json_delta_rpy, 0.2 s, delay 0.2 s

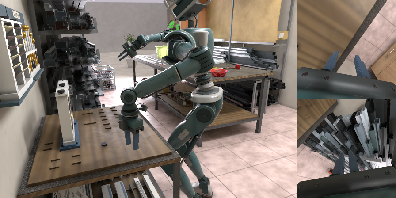R 557 -71 354, 80 17 -57, 56 11 82, 13. L 132 620 93, 0 1 -100, -87 50 0, 46. Base. Camera -245 1321 532, 37 -88 -30, -92 -38 -3

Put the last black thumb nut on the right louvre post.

{"base": {"forward": 0.0, "left": 0.0, "turn_left": -1.0}}
